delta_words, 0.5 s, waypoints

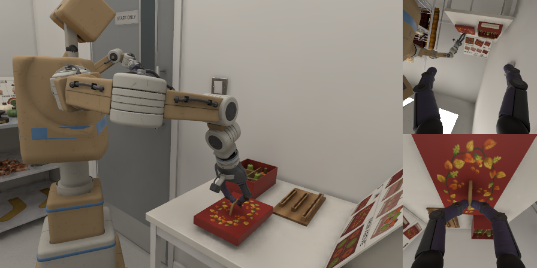R 121 375 697, 25 91 32, -79 0 62, 2, tips 0 -10 145, 0 9 146. L -252 84 1295, 57 35 -74, 70 26 66, 126, tips 0 75 146, 0 -74 147. Base. Camera 450, 1 25 97, 100 -5 0

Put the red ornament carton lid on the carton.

R right 11 up 78 away 19 ccw 1 close 2t500510496i500485493 L right 0 tipaway 0 B500500499
